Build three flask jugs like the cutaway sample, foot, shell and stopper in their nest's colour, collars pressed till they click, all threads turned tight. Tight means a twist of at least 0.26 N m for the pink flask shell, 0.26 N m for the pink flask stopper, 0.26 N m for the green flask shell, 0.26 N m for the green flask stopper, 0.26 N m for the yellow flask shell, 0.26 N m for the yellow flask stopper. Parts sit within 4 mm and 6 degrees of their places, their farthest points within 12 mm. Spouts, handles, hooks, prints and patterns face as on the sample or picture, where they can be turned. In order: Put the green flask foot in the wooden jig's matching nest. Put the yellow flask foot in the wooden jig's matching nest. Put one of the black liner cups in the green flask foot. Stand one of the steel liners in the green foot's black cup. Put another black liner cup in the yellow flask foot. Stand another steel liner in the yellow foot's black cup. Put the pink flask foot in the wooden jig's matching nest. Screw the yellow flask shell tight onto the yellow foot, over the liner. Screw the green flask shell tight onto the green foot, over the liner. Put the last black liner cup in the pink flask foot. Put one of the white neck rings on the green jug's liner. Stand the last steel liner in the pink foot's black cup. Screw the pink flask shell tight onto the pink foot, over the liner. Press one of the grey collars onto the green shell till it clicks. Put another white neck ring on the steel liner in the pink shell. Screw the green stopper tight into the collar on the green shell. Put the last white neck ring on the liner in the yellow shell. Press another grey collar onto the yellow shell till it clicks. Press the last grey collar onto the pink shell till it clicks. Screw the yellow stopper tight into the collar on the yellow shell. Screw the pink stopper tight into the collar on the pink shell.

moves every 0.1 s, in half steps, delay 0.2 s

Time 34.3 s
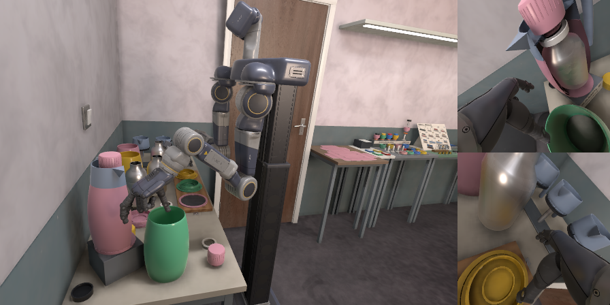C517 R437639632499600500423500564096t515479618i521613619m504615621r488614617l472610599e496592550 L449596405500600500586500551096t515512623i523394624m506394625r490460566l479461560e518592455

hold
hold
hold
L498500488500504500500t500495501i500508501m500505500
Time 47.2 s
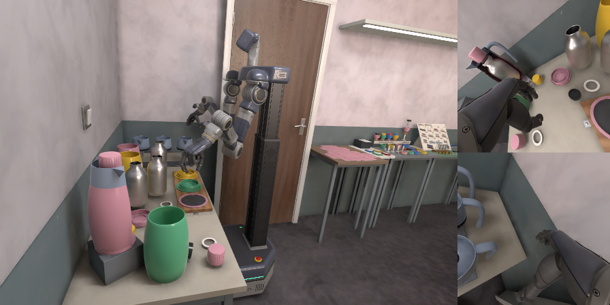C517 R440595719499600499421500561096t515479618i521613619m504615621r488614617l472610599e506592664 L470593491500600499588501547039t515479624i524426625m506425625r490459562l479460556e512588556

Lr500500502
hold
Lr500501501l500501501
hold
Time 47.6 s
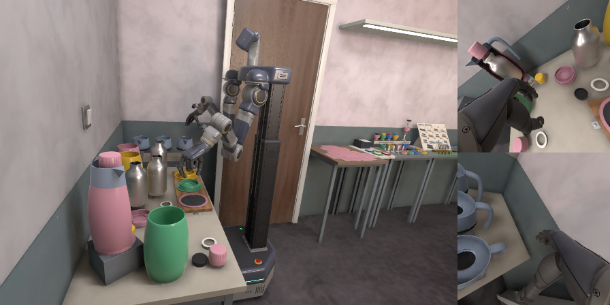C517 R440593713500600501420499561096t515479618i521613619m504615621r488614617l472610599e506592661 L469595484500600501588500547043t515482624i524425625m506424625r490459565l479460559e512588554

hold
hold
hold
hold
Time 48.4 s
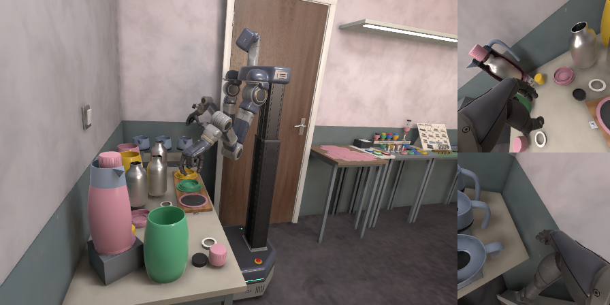C517 R440594715499600500421500561096t515479618i521613619m504615621r488614617l472610599e506592661 L469594486500600500588500547043t515482624i524425625m506424625r490460566l478461560e512588554

L490524510t500513500i500487500m500488500
L480546521500502500500
L469564527
L464574530500502500500t500502500
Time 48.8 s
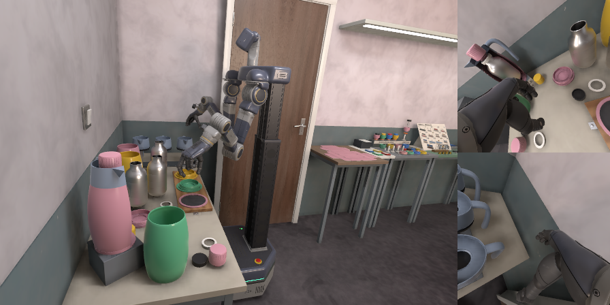C517 R440594714499600500421500561096t515479618i521613619m504615621r488614617l472610599e506592661 L468597487500600500588500547054t515487625i524419625m506419625r490460566l478461560e514589555

L460580531
L460582534498502501500
L461582533498504501500
L461580533
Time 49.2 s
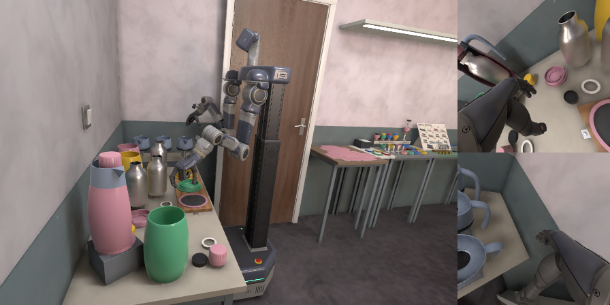C517 R440594715499600500421500561096t515479618i521613619m504615621r488614617l472610599e506592661 L460613493500600500589499546067t515495624i524412625m506412625r490460566l478461560e522591562

L460580531501502502500
L460582531
L462580530498502501500
L473570525498502501500
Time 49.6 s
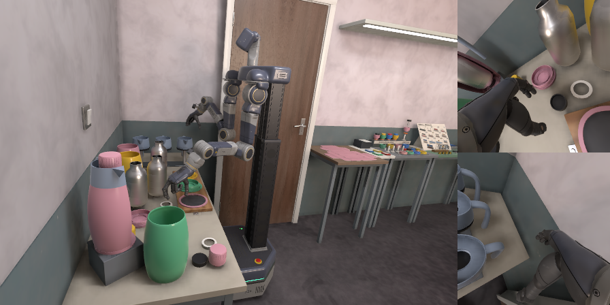C517 R440594715499600500421500561096t515479618i521613619m504615621r488614617l472610599e506592661 L451631501500600500590500544067t515494624i524412625m506412625r490460566l478461560e528592565

L484554516
L492530507
L499510503
hold
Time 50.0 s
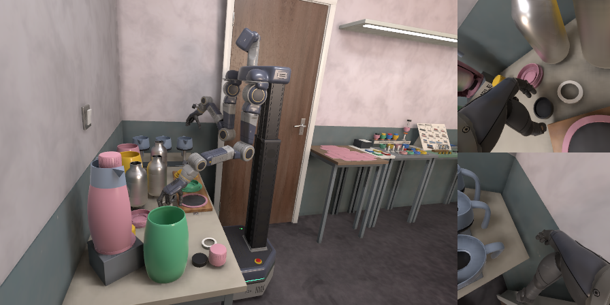C517 R440594715499600500421500561096t515479618i521613619m504615621r488614617l472610599e506592661 L444647506500600500590500543067t515494624i524412625m506412625r490460566l478461560e528592565

hold
hold
hold
L499512498
L498524497
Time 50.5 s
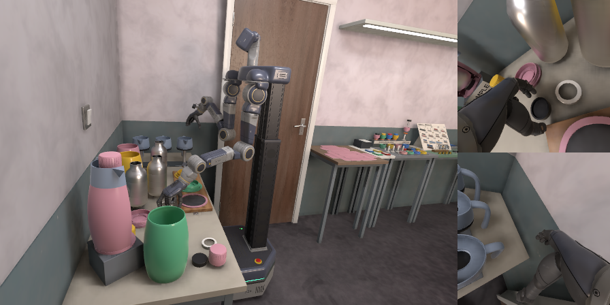C517 R440594715499600500421500561096t515479618i521613619m504615621r488614617l472610599e506592661 L444648506500600500590500543067t515494624i524412625m506412625r490460566l478461560e528592565

L498526497
L502522499
L507524501t500489500i500509500m500508500
L508524502t500486500i500512500m500512500
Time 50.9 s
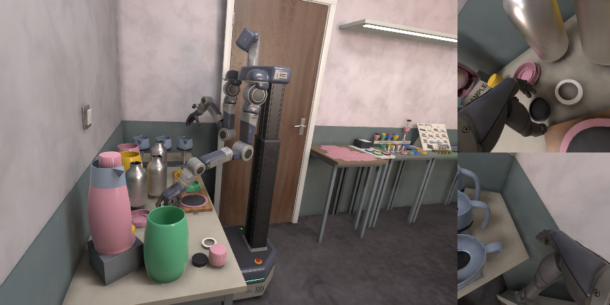C517 R440594715499600500421500561096t515479618i521613619m504615621r488614617l472610599e506592661 L443651505499600500590501543070t515497624i524412625m506412625r490460566l478461560e526592564

Lt500486500i500506500
L505522502499502503500t501485501i500505500
Lt501493501i499502500m501500500
Lt501488501i499504500m500502500r500499498l501499498
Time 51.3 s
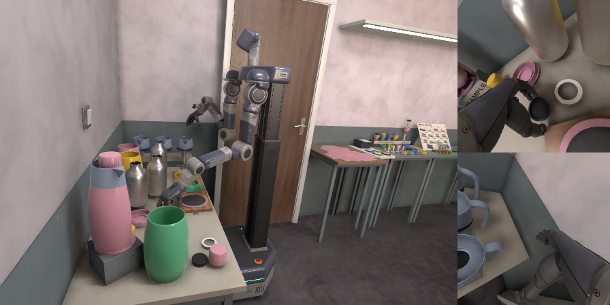C517 R440594715499600500421500561096t515479618i521613619m504615621r488614617l472610599e506592662 L443651506501600501590499543059t514496624i524422625m506423625r490460566l478461560e525592564

Lt501484500i499505500m500504499r500500497
Lt501483500r500500497l501500497
R501498497 Lt501482499i500503499m500503499r500500497l501500497
Li500502499m500502499r500500497
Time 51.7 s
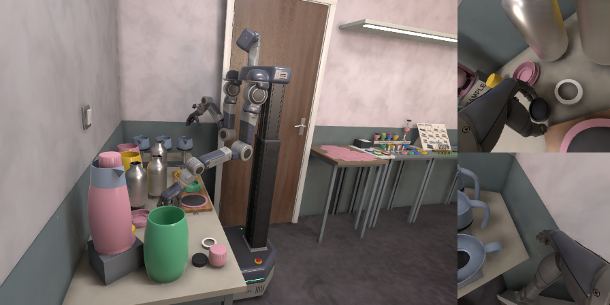C517 R440594715499600500421500561096t515479618i521613619m504615621r488614617l472610599e506592661 L443651506501600501590498543056t515496624i523426625m506425625r490459564l479460558e525592564

L504522500t501482500i500502500m500502500r500500497l500500498
Lt501482499i500501500m500502500r500500497l500500498
Ll500500498
Lt501481499r500499497l500499498
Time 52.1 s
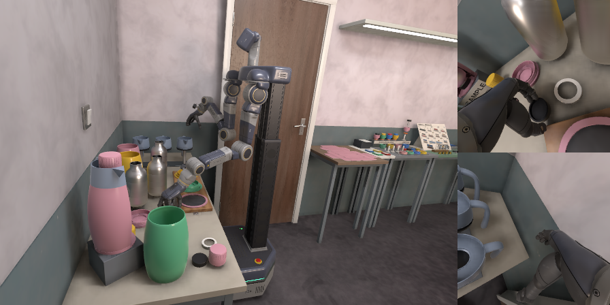C517 R441594715499600500421500561096t515479618i521613619m504615621r488614617l472610599e506592661 L443651506502600501590498543050t515494624i523429625m506429624r490460561l479461555e525592564

Ll500499498
hold
Lr499499499l500499499
hold
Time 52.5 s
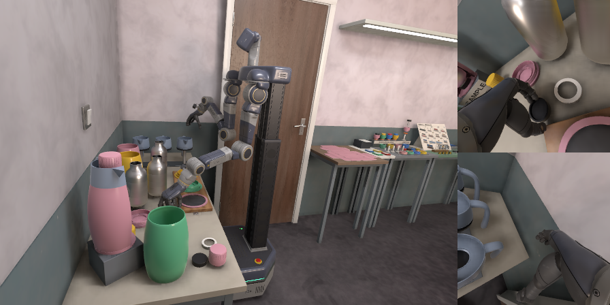C517 R441594715499600500421500561096t515479618i521613619m504615621r488614617l472610599e506592661 L443651506501600501590498543049t515494624i523430625m506430624r490459557l479460552e525592564

Lr500498499l500499499
hold
Lr500499499
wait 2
L502504499t501483499i500499500m500498500r500500501l500500501
L502488499497504504500t500490500i500492501m500492501r500502503
L497480499497516504500t500504500i501485501m500485501r500502506l501502505
L500480500497528504500t499513501i501484501m500485501r500502509l501503507
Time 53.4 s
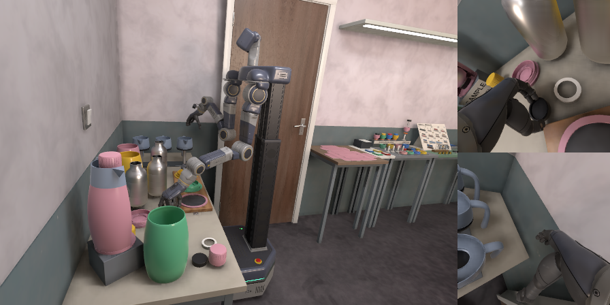C517 R440594715499600500421500561096t515479618i521613619m504615621r488614617l472610599e506592661 L444651506502600501591498542039t516483624i523429625m506429624r490457556l478458551e525592564

L503484501499534503500
L503488501501536502500t500505500l500500504
L502492499501536502500l500500502
L502492499500536500500m500499500
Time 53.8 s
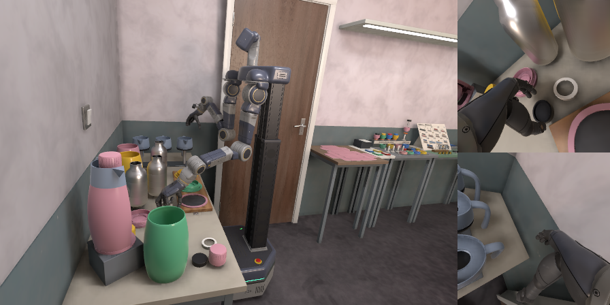C517 R440594715499600500421500561096t515479618i521613619m504615621r488614617l472610599e506592661 L443648506500600500598500522066t515493624i524412626m506413625r490460565l479461558e524592563

L503492501500538500500
L500494500500536500500
L502506499500528500500
L503514501500518500500
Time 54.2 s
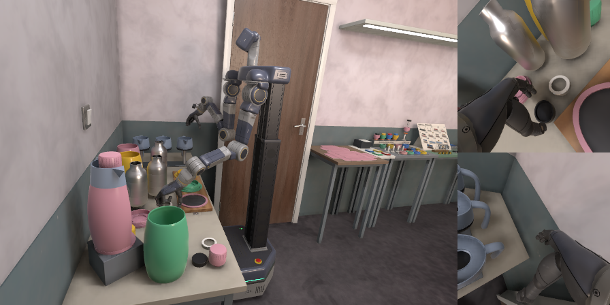C517 R440594715499600500421500561096t515479618i521613619m504615621r488614617l472610599e506592661 L443646505500600500600500494068t515494624i524412626m506412625r490460566l479461559e519591559

L503512501500508500500
hold
hold
hold
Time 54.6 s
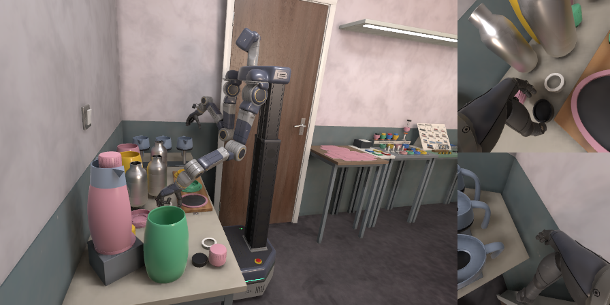C517 R440594715499600500421500561096t515479618i521613619m504615621r488614617l472610599e506592661 L443648505500600500598500482068t515494624i524411626m506412625r490460566l479461559e516590557

L505508502
L508516502
L508522502
L505526502
L504522500
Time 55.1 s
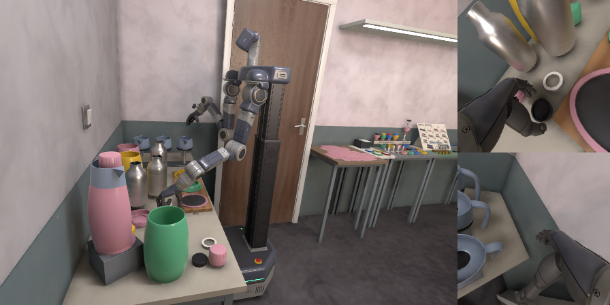C517 R440594715499600500421500561096t515479618i521613619m504615621r488614617l472610599e506592661 L444650506500600500598500483068t515494624i524411626m506412625r490460566l479461559e517590557

L503512501
L501504502498500501500
L501502502
hold
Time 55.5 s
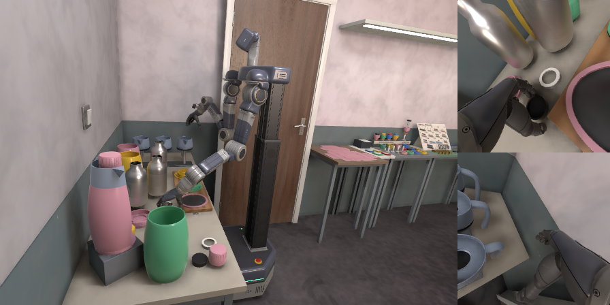C517 R440594715499600500421500561096t515479618i521613619m504615621r488614617l472610599e506592661 L445654506500600500598500483068t515494624i524411626m506412625r490460566l479461559e517590556

Lt500495500i500502499m500504500
Lt500488500i500510499m500512500
Li500511500m500512500
Lt500497500i500501500m500501500
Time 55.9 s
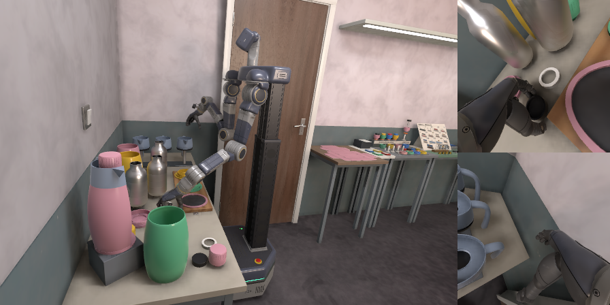C517 R440594715499600500421500561096t515479618i521613619m504615621r488614617l472610599e506592661 L444655506500600499598500483063t515492624i524413625m506414625r490460566l479461559e517590557

Lt500494499i499501500m500501499r500500499l500500499
Lt500489499i499503500m500503499r500500497l501500497
Lm500505499
Lt501490499i500507500m500508499r500500497l501499497
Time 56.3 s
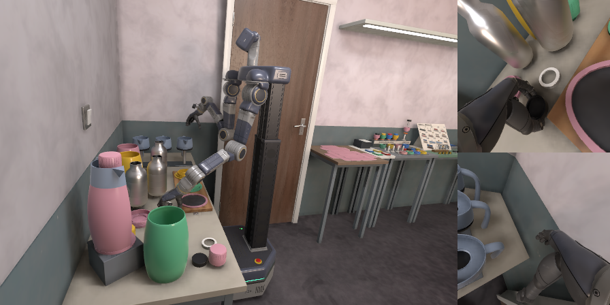C517 R440594715499600500421500561096t515479618i521613619m504615621r488614617l472610599e506592661 L444655506500600499598500483051t515485624i524419625m506419625r490460565l478461559e517590557

Lt501490499r500500497l501499497
hold
Lt500489499r500500497l500500498
hold
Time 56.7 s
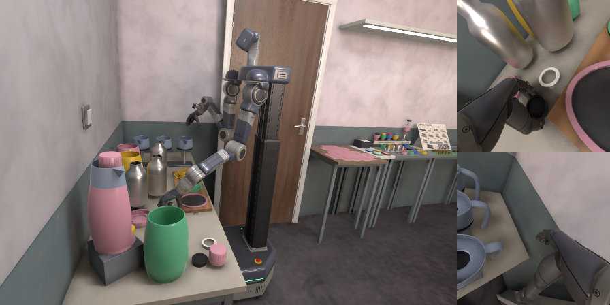C517 R440594715499600500421500561096t515479618i521613619m504615621r488614617l472610599e506592661 L444655506500600499598500483049t515484624i524420626m506420625r490460561l479460555e517590557

Li499505499r500499497l500500498
L503494501
L503482501
L501466502m500506499r499499499l500499499
L502448503
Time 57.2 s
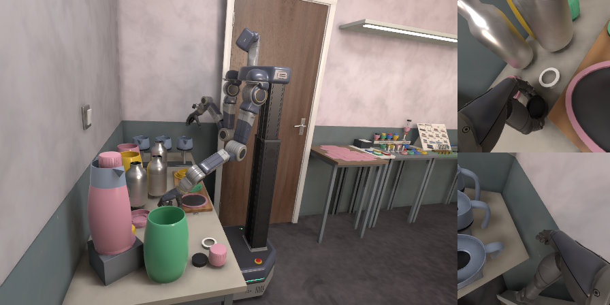C517 R440594715499600500421500561096t515479618i521613619m504615621r488614617l472610599e506592661 L445654506500600500598500483049t515485624i524421625m506421625r490459558l479460552e517590557

L505438520
L509436548r500499499l500499499
L513452573500502500500
L515476588500504500500
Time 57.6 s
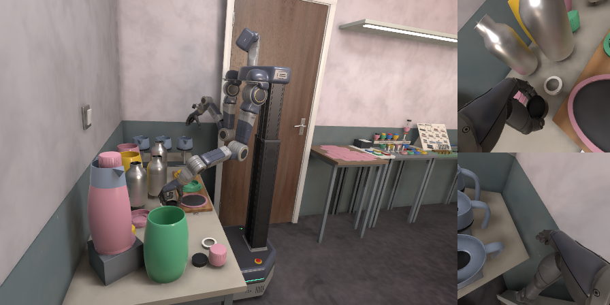C517 R440594715500600500421500561096t515479618i521613619m504615621r488614617l472610599e506592661 L445643509500600499598500483049t515485624i524421625m506421625r490459557l478459551e519591559

L515492597502504499500
L516498599502504499500
L516500599501504502500
L517502600501504502500
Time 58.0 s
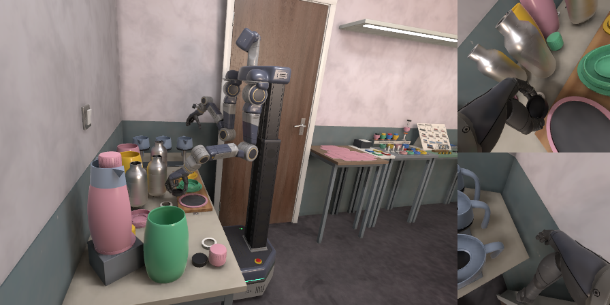C517 R440594715500600500421500561096t515479618i521613619m504615621r488614617l472610599e506592661 L448637529500600499598500480049t515485624i524421625m506421625r490458556l478458551e533592565

L517500600500504500500
L517500600500504500500
L516500599502504499500
L516500599502504499500
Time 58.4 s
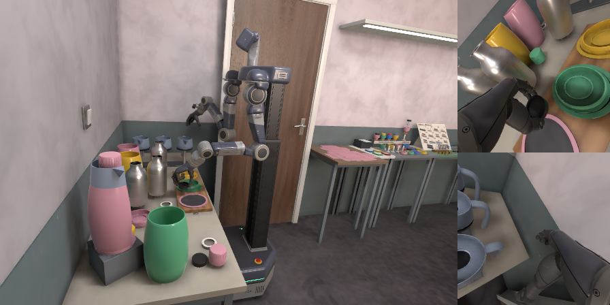C517 R440594715500600500421500561096t515479618i521613619m504615621r488614617l472610599e506592661 L452638551500600499597500477049t515485624i524421625m506421625r490458556l478458551e548591568

L515508588501504502500
L512522567501504502500
L509530541
L504532516
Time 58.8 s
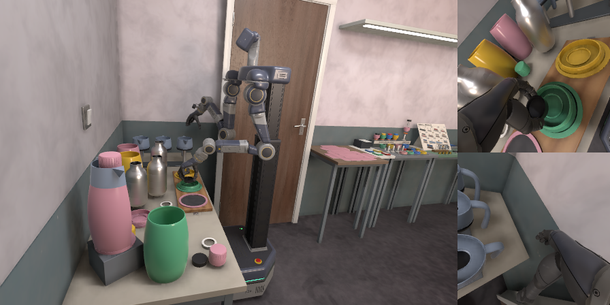C517 R440594715500600500421500561096t515479618i521613619m504615621r488614617l472610599e506592661 L455639571500600499597500474049t515485624i524421625m506421625r490458556l478458551e557589566

L502524503
L502512499
hold
hold
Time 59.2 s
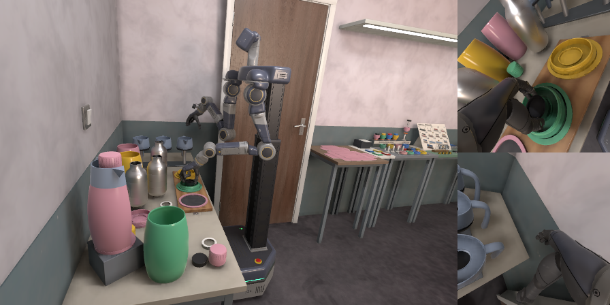C517 R440594715500600500421500561096t515479618i521613619m504615621r488614617l472610599e506592661 L456645575500600500597500474049t515485624i524421625m506421625r490458556l478458551e558589565

hold
L502500499489500501500
L500502500480500505500
L501504502481500504500
L503506505488500502500
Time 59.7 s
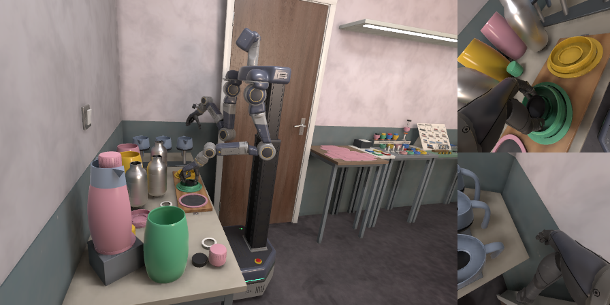C517 R440594715500600500421500561096t515479618i521613619m504615621r488614617l472610599e506592661 L456646575500600497597500474049t515485624i524421625m506421625r490458556l478458551e558589565

L502504508
L505502509501500502500
L504504503508500498500
L503504496516500496500
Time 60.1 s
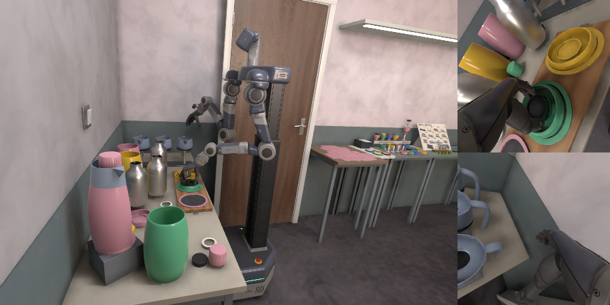C517 R440594715500600500421500561096t515479618i521613619m504615621r488614617l472610599e506592661 L456647575497599487597499474049t515485624i524421625m506421625r490458556l478458551e559588565

L501504493518500495500
L501506493514500497500
L500504496509500500500
hold
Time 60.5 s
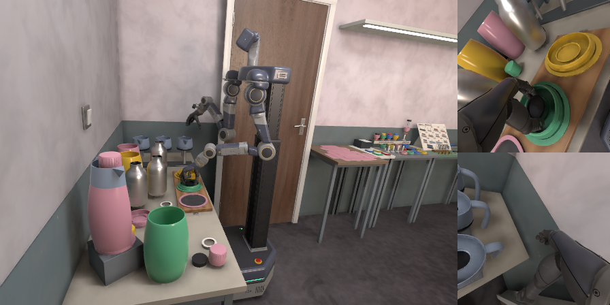C517 R440594715499600500421500561096t515479618i521613619m504615621r488614617l472610599e506592661 L456648576500600496597499474049t515485624i524421625m506420625r490458556l478458551e558589565

hold
hold
Rt500501501i500499501m500499500r500499500
Rt500503503i501497503m500497502r499477503l500495503
Rt501506504i502494504m501494503r500445492l502466508
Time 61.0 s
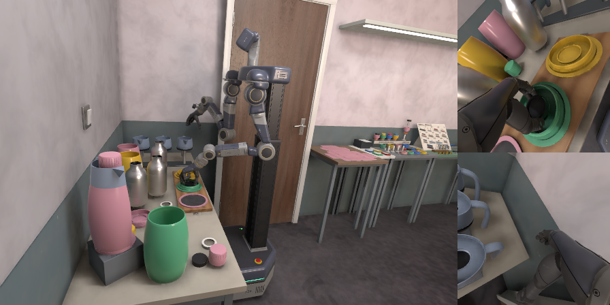C517 R440594715499600500421500561096t515479618i521613619m504615621r488614617l472610599e506592661 L456648575500600500597500474049t515485624i524421625m506421625r490458556l478458551e557589565

Rt501507504i502493504m502493504r502432462l506436489
Rr503455451l506440460 Lt502488498r500499500
Rt500503501r501483461l501469456
Rr501498483
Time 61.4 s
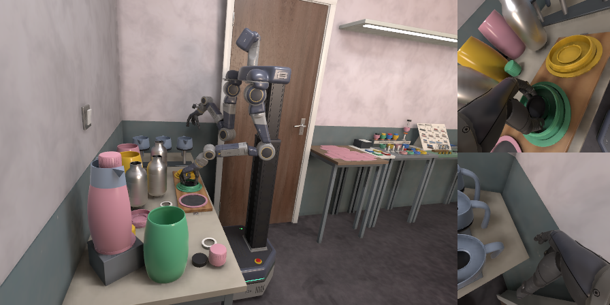C517 R440594715499600500421500561096t515486622i523607624m506608625r489546594l477555599e506592661 L456648575500600500597500474049t515485624i524421625m506421625r490458556l478458551e557589565

Rr500499494l501501491
R499498494500498500500t500509502i501496501m500495500l501500496 Lt500491499i500504500m500504500
R488496466500488500500t500517502i501488501m500488500r500500499 Lt500497500i500501500m500501500
R474494434500478500500t500516501i500487501m500488500 L502500499t500501500i500499500m500499500
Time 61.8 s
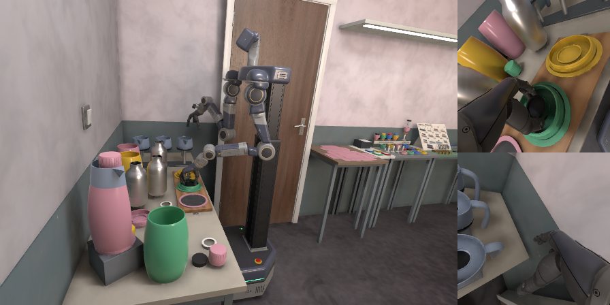C517 R440594715500600500421500561096t515488623i523606624m506607625r490540567l478539561e506592661 L456648575500600500597500474049t516485624i524421625m506421625r490457556l478458551e557589565

R468494415500474500500t500511500i500489500m500488500 Lt500502500i500498500m500498500
R464496408500472500500t500499500i500499500m500498500 Lt500503500i500497500m500497500
R463498406500470500500t500506500i500496500m500495500r500500499l501500499 L503498501t500503500i500497500m500496500
R463500406500468500500t500503500i500498500r500500499l501500500 L503496501i500498500
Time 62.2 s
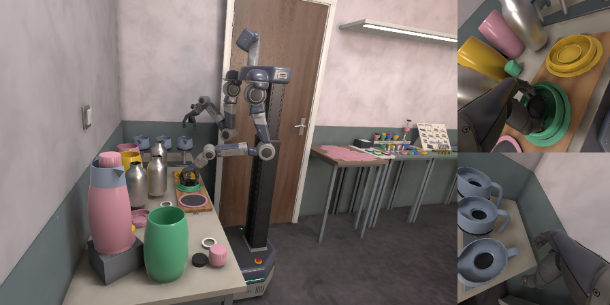C517 R434593700500600500412500547071t515505625i524590626m506592625r490540566l478539560e509592662 L456648575500600500597500474053t516487624i524419625m506419625r490457556l478458551e557589565

R463500406498468501500i500497500m500495500r501500500 L500486500m500497500
R464498408498470501500i500496500m500496500r500500501 L501474497t500501500m500499500r500501501l500501501
R464498408500470500500t500507500i500497500m500497500r500500499l500500499 L507462487500494500500r500500503
R463500406500470500500t499500500r499500500l499500500 L515454473500486500500m500501500r500501504l500501504
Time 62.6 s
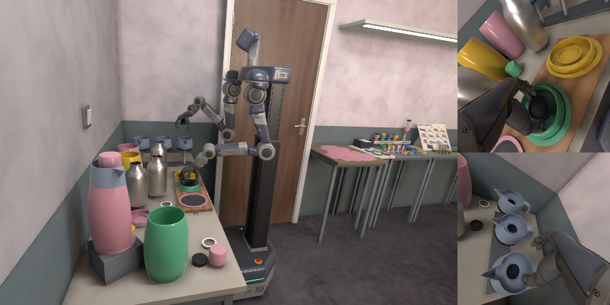C517 R425593679500600500403500524065t515508625i524588626m506588625r490540566l479539560e508592663 L456646575500600500596500474058t516489624i524416625m506416625r490457556l478458551e557589565

R464500408498470501500t500505500i500498500m500496500l500500499 L522460449500478500500
R464498408498470501500t500497500i500499500m500499500r500500501l500500501 L529472429500470500500r500503504l501501506e527490508
R463498406500470500500m500501500 L534478421500464500500r500502504
R463498406501470502500 L533478420500464500500t499500500r500502503l501501504
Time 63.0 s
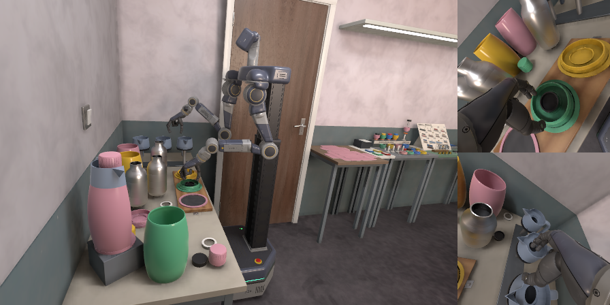C517 R416593659500600500400500502058t515512625i524585626m506584625r490540566l478539559e502592660 L459637567500600500599500487058t516490624i524416625m506416625r490458560l478460555e561588567

R462498409499470503500m500501500 L532478418499464498500r500500502
R462500409498470501500 L533478420499464498500r500500502
R464500408500470500500 L534478421500464500500
R466500411500470500500 L534478421498466501500r500499501
